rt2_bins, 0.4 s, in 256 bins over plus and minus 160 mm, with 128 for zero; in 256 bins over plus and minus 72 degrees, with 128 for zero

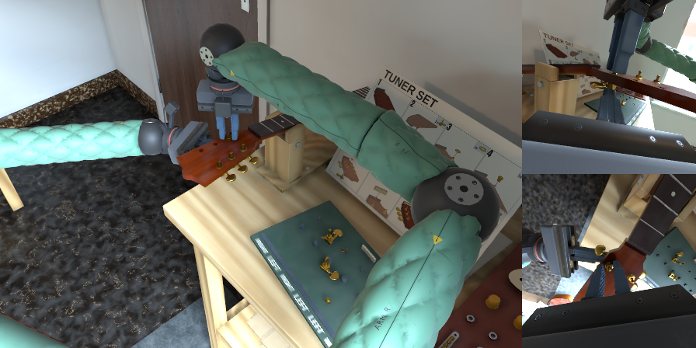R 761 144 1025, 0 0 -100, 37 -93 0, 16. L 762 154 973, 6 -98 17, -100 -6 0, 0. Base. Camera 73 -295 1719, 62 33 -71, 46 -89 -1

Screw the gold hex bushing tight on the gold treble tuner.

0 128 128 128 128 128 132 217 128 128 127 128 128 128 255 128 128 128
